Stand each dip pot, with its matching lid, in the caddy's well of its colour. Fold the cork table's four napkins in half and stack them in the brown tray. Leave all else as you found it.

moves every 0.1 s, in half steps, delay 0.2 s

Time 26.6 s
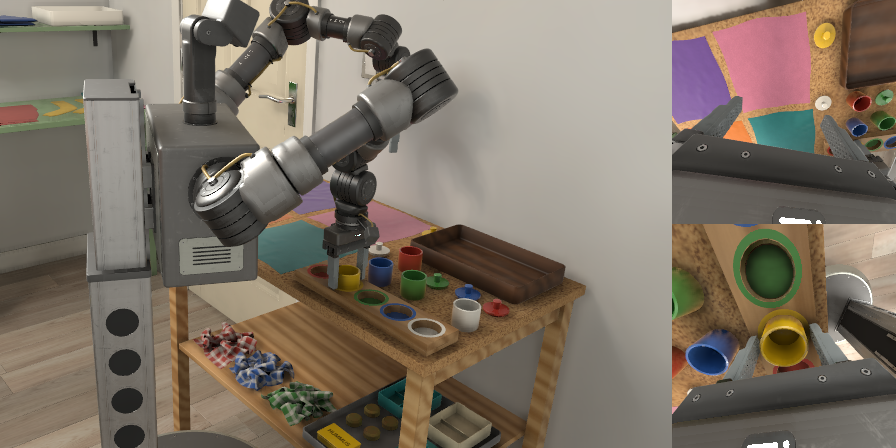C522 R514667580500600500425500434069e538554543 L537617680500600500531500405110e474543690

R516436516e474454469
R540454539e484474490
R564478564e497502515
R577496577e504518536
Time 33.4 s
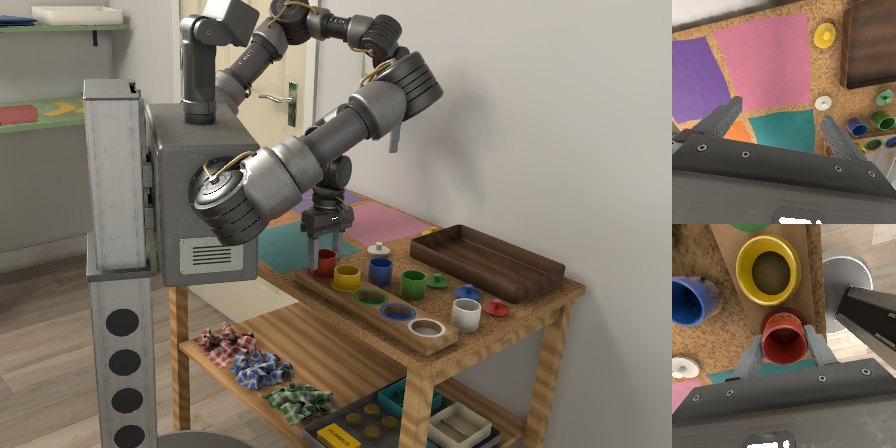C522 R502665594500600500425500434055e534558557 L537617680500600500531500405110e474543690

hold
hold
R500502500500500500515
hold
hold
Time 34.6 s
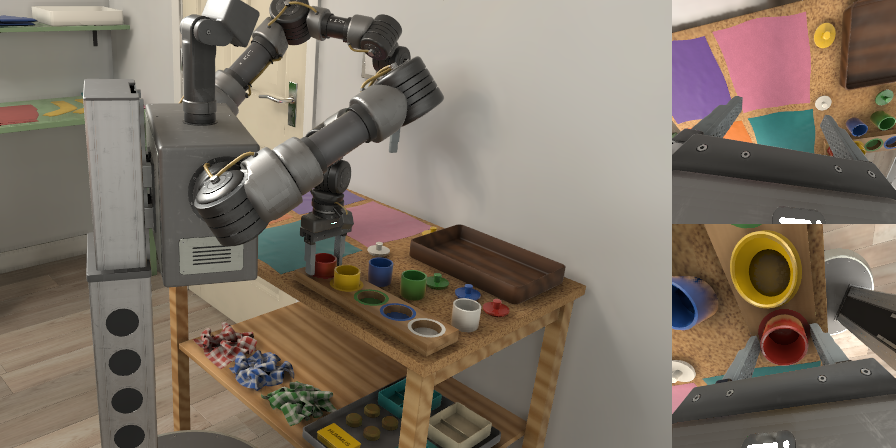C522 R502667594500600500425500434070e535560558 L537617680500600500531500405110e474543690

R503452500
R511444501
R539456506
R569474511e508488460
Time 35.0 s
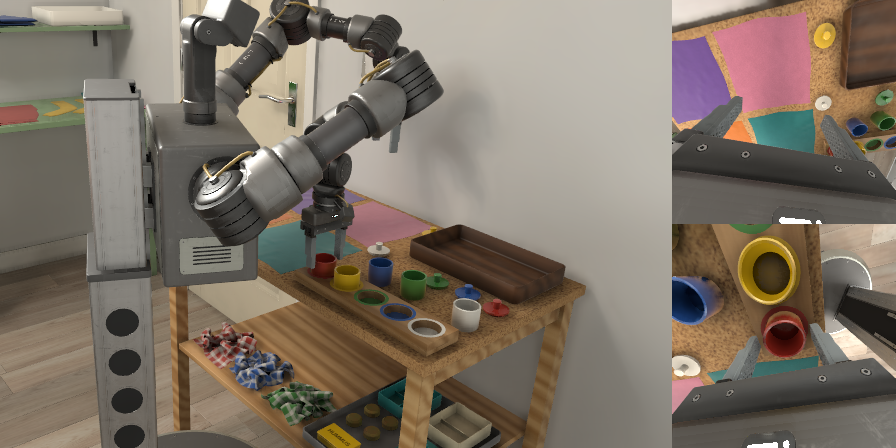C522 R502662594500600500425500434070e534556555 L537617680500600500531500405110e474543690

R590488514e515500464
R595496514e517508473
R592502514
R586508512
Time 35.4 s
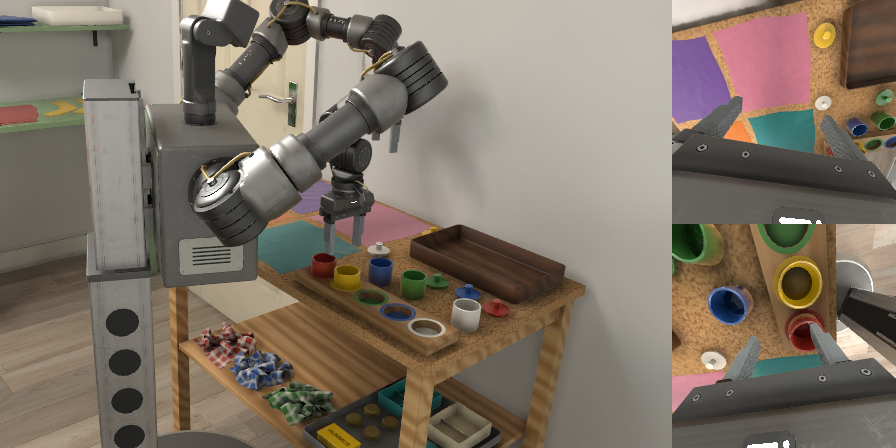C522 R514655596500600500425500434070e535552547 L537617680500600500531500405110e474543690

R566522508
R544542505
R521554503
R505556503
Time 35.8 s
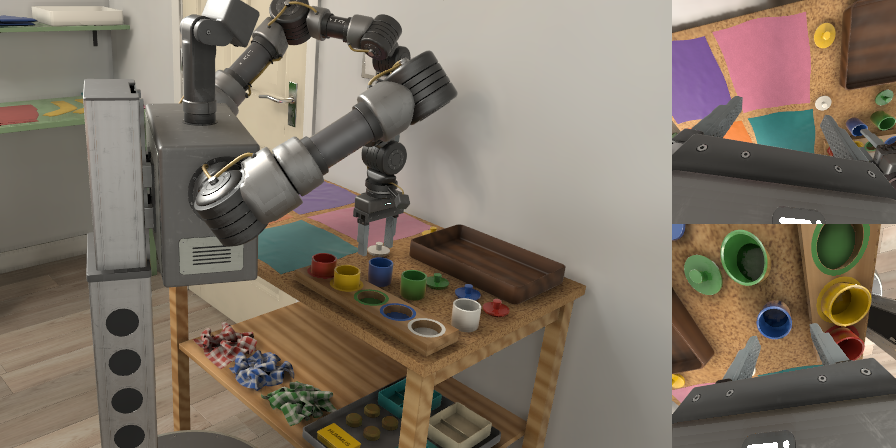C522 R531657598499600500425499434070e538556544 L537617680500600500531500405110e474543690

R500548500
R500534500
R500518500
hold
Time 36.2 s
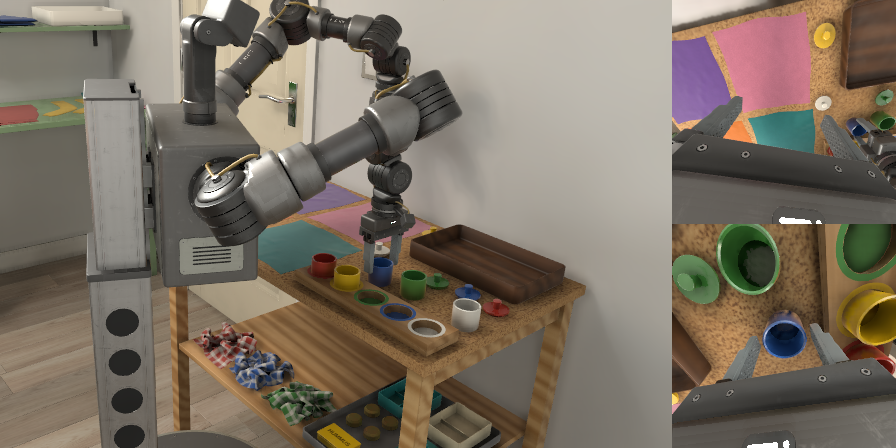C522 R534668599500600500425500434070e542564547 L537617680500600500531500405110e474543690

hold
hold
R499500498500500500496
hold
hold
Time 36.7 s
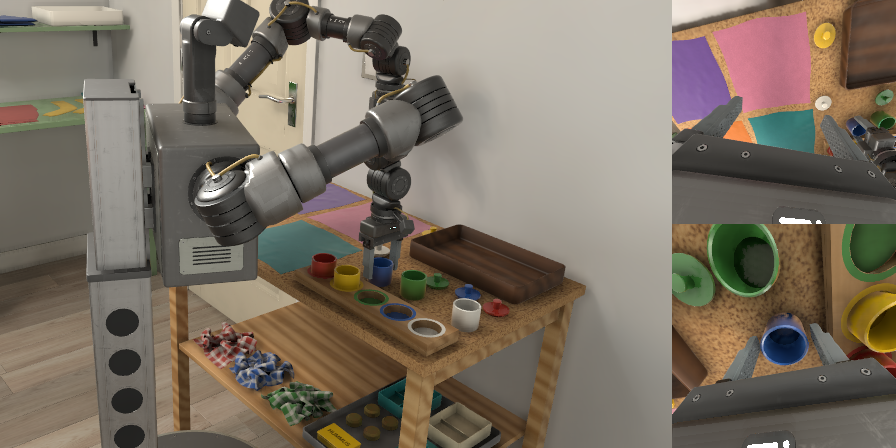C522 R534670599500600500425500434070e543566548 L537617680500600500531500405110e474543690

R500498500500500500496
R500498500500500500496
R500500500500500500496
R500500500500500500496
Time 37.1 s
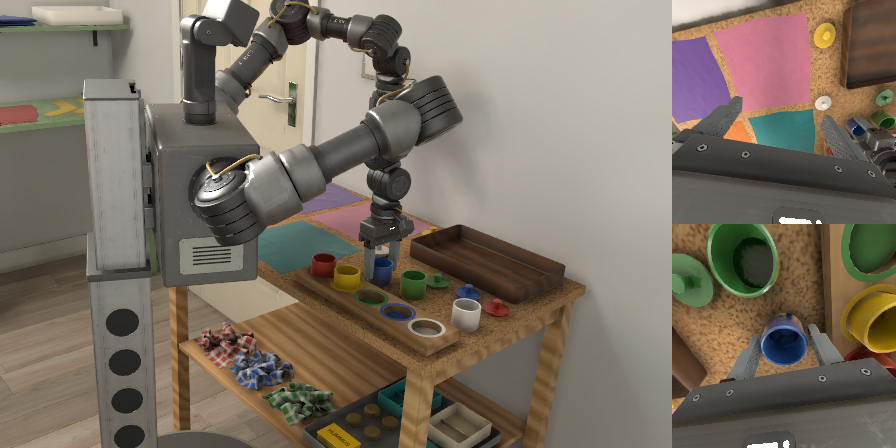C522 R534670599500600500425500434062e543566548 L537617680500600500531500405110e474543690

R500500500500500500496
R500500500500500500496
R500500500500500500496
hold
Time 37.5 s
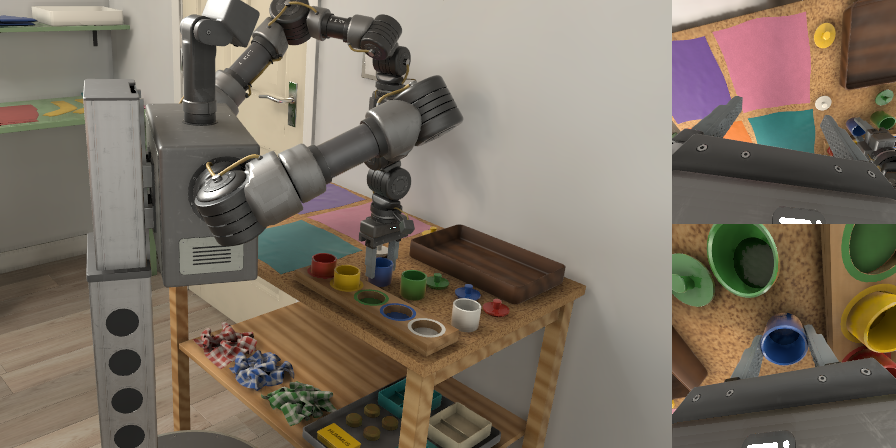C522 R534670599500600500425500434055e543566548 L537617680500600500531500405110e474543690

R500500500500500500496
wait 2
R500484500
R500468500
R500446500e481458487
R499432496
R502424480
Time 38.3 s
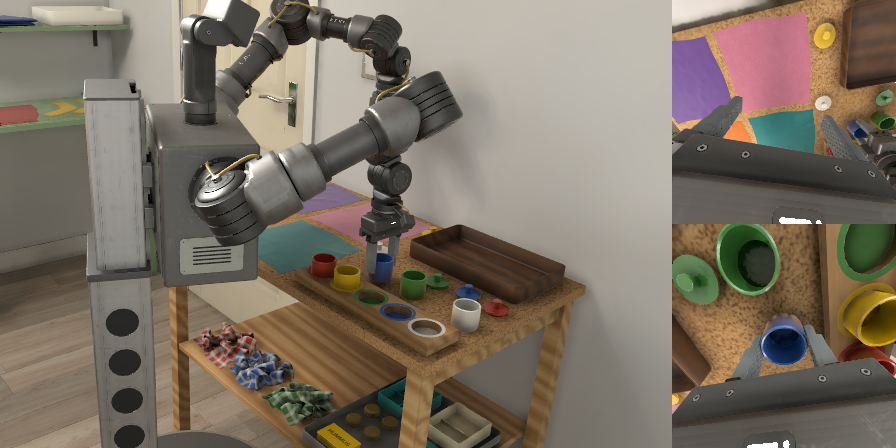C522 R534666599500600500425500434055e542564547 L537618680500600500531500405110e474543690

R505430459
R509458430
R511484410
R514498398e509490404
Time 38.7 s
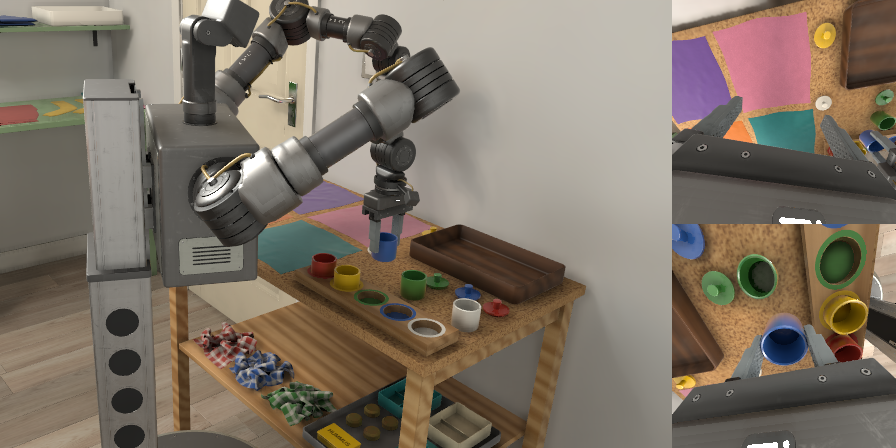C522 R534652594500600500425500434055e538554539 L537617680500600500531500405110e474543690

R514500395e505492402
R512500396e499496402
R512500399e495502400
R513504400e493508401
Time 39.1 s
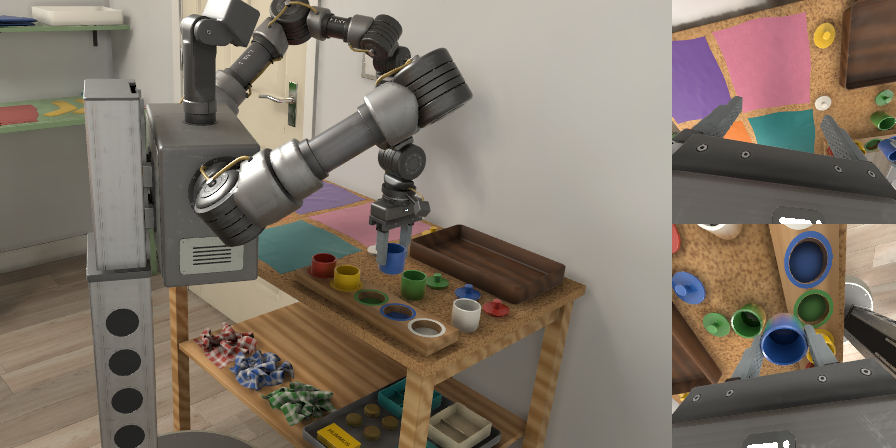C522 R537651573500600500425500434055e539551520 L537617680500600500531500405110e474543690

R513512409e495514413
R507532437e506524445
R504548471e517532483
R501546492e521530506
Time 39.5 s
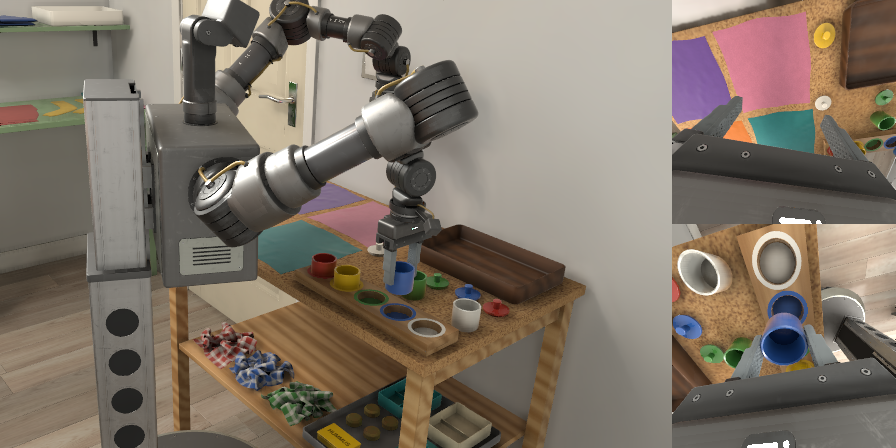C522 R539653554500600500425500434055e538553500 L537617680500600500531500405110e474543690

R500532500e515520508
R498516501
hold
hold
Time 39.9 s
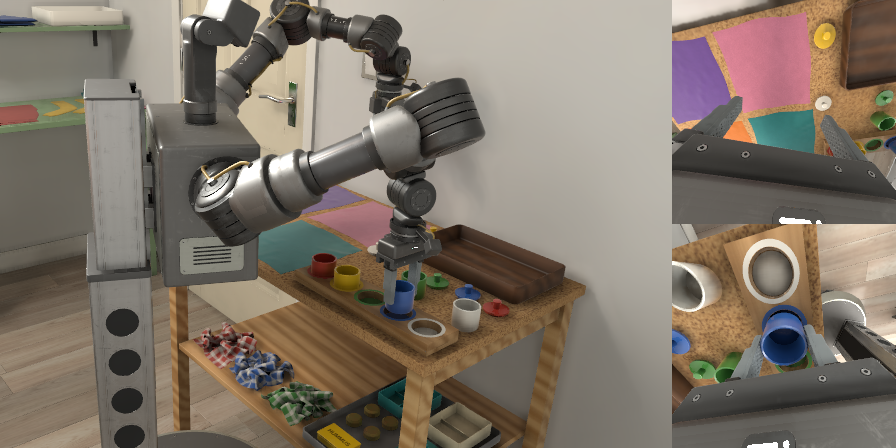C522 R540661551500600500425500434055e542558499 L537618680500600500531500405110e474543690

hold
hold
R498506501
R498514501e513522494
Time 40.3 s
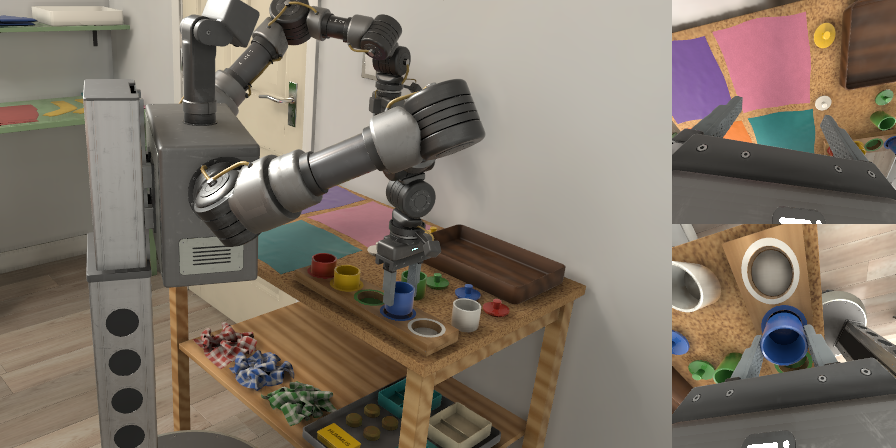C522 R540661552500600500425500434055e542559499 L537617680500600500531500405110e474543690

R499520498e516532494
R502520499e515530496
R500518500
R498516501
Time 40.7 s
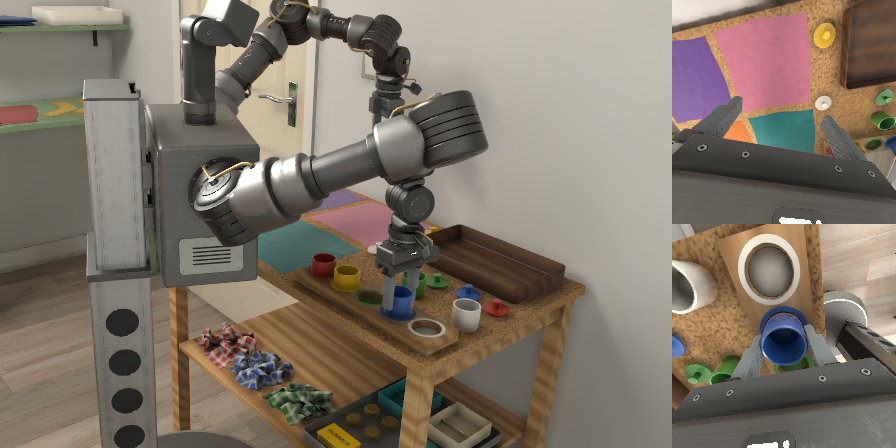C522 R539664552500600500425500434055e544563499 L537617680500600500531500405110e474543690

hold
hold
hold
R500502500500500500515
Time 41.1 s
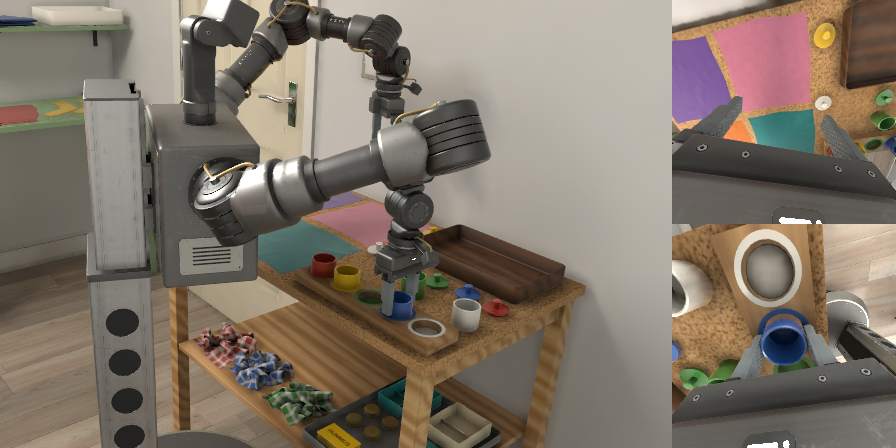C522 R539667552500600500425500434055e546566500 L537617680500600500531500405110e474543690

hold
hold
hold
hold
R499498498
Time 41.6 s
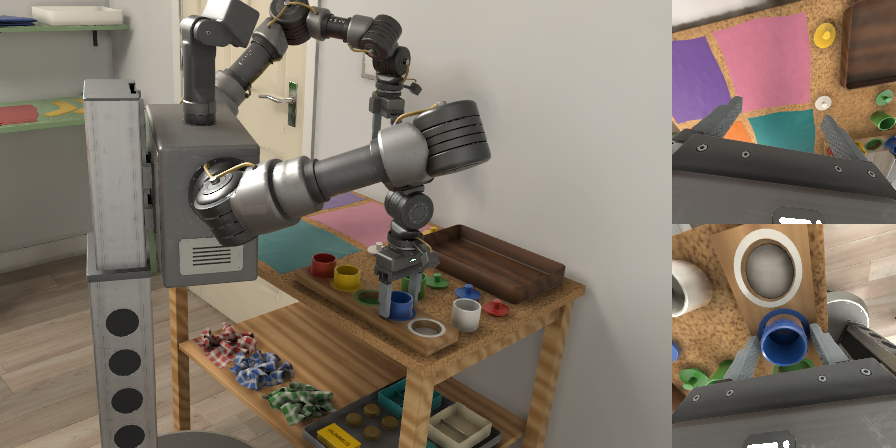C522 R540667552500600500425500434070e546566500 L537617680500600500531500405110e474543690

hold
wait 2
R500486500
R501470502
R501450504
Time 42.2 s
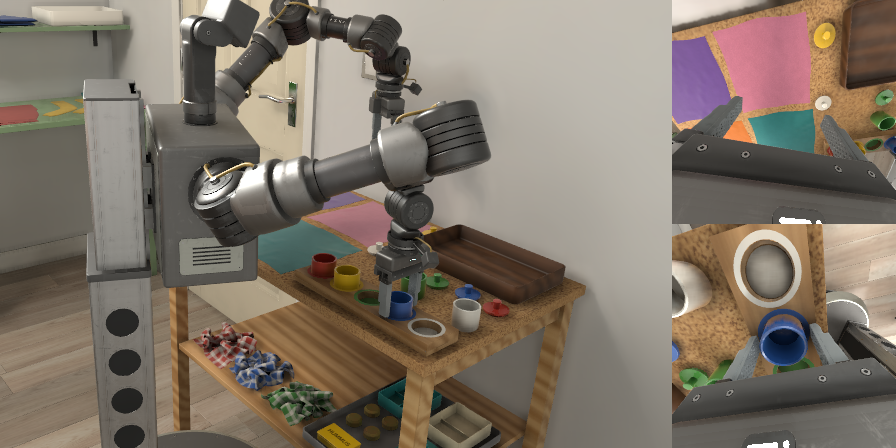C522 R539667552500600500425500434070e546566500 L537617680500600500531500405110e474543690

R503442513
R515454543
R526474572
R530492589e509492583
